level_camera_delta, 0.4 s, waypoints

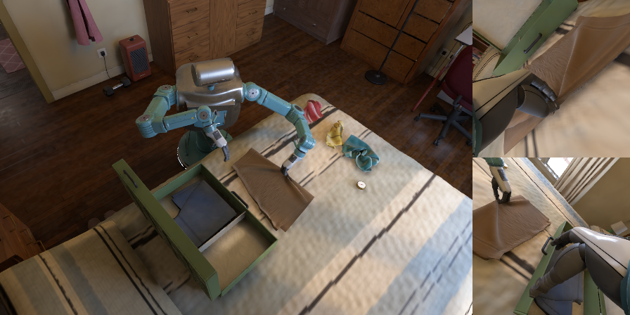R 3 1182 950, 0 100 0, 67 0 -74, 96, tips 16 -10 124, 21 103 125, 4 103 126. L 387 1381 985, 1 100 0, 72 0 70, 0, tips 16 -43 123, 21 -58 124, 4 -52 126. Base. Camera 1409, 6 79 61, 100 -7 0

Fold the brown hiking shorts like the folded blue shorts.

R500500500t500501500i500500500m500500500 L501501501500500500500t500492497i500504498m501504497 B500500500
